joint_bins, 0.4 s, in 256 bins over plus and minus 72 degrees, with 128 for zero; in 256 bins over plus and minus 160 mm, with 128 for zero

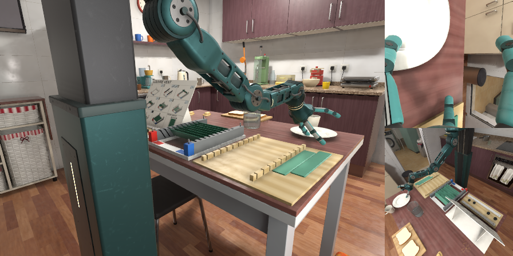R joints 7 46 53 9 -61 83, 749 -146 57, 48 -59 -65, -40 -81 44, 148, tips 0 -85 153, 73 42 152, -73 42 153. Torso joints 588. Base. Camera -252 -448 322, 64 73 -26, 75 -66 -2

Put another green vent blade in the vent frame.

129 116 151 128 117 129 255 128 129 128 128 128 128 128 128 128 128 128 128 128
